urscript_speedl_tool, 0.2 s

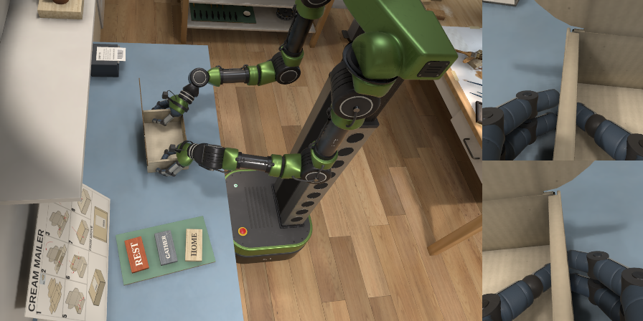R -127 1285 966, -74 66 -13, -18 -1 98, 4, tips 0 -11 143, 12 10 145, -12 10 145. L -81 1286 743, -73 66 -19, -22 3 97, 7, tips 0 14 144, 12 -11 145, -12 -11 145. Base. Camera 1313, 14 84 53, 99 -17 0

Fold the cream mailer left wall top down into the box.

speedl(in_tool([0.011, -0.001, -0.004, -0.02, 0.07, -0.02]), a=5) # right
rq_move(254) # right
set_thumb([0.000, -0.096, 0.050]) # right
set_index([0.000, 0.068, 0.037]) # right
set_middle([0.000, 0.073, 0.037]) # right
speedl(in_tool([0.032, -0.001, -0.024, -0.01, -0.02, 0.02]), a=5) # left
rq_move(193) # left
set_thumb([0.000, 0.080, 0.014]) # left
set_index([0.000, -0.087, 0.010]) # left
set_middle([0.000, -0.086, 0.010]) # left
set_base([0.000, 0.000, 0.00])
